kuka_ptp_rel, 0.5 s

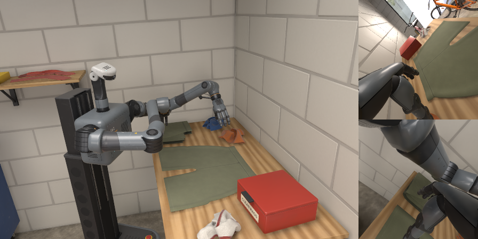R joints 88 3 -65 105 85 -62 2, 234 305 165, 0 0 -100, -43 90 1, 96, tips 17 -13 122, 29 106 123, 6 107 125, -18 107 121. L joints 26 68 5 90 94 -90 -50, 569 446 177, 13 6 -99, -50 87 -1, 96, tips 17 13 122, 29 -106 123, 6 -107 125, -18 -107 121. Torso joints 566. Base. Camera 849 -1147 844, -30 88 -37, 95 30 -6

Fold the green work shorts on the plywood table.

R: PTP_REL {A1 0.04, A2 -0.03, A3 -0.01, A4 0.06, A5 -0.06, A6 0.00, A7 0.11}
L: PTP_REL {A1 5.55, A2 -3.95, A3 -5.46, A4 -6.68, A5 1.93, A6 -4.69, A7 -13.84}
